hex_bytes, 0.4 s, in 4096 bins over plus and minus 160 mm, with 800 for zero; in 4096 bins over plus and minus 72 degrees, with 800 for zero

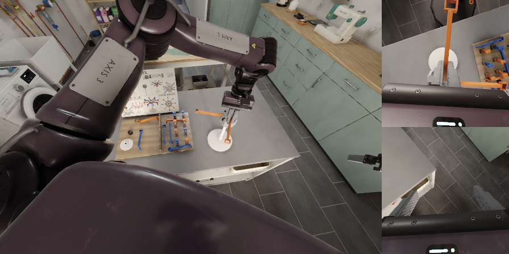R 569 387 108, 40 83 39, 86 -20 -47, 110. L 172 453 327, -6 97 -23, -97 -1 25, 7. Base. Head 22 57. Camera 1611, 0 84 54, 100 0 0

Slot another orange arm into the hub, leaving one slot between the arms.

8008008008008008000007FB81282F800800800FFF800800800800800
